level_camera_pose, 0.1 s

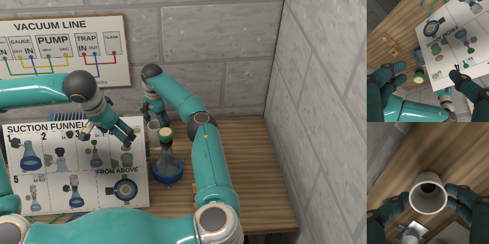R -108 1034 1082, 0 100 0, 74 1 -67, 53, tips 0 -36 145, 12 34 147, -12 34 146. L -187 778 778, 19 94 28, -84 1 55, 68, tips 0 43 146, 12 -42 147, -12 -42 147. Base. Camera 1097, 0 68 73, 100 0 0
R473758521500600500574501433053t500500500i500500500m500500500 L453695444519594528416501555068t500500500i500500500m500500500 B500500500

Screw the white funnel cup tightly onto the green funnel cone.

R473758521500600500574501433035t500522494i500484496m500484497
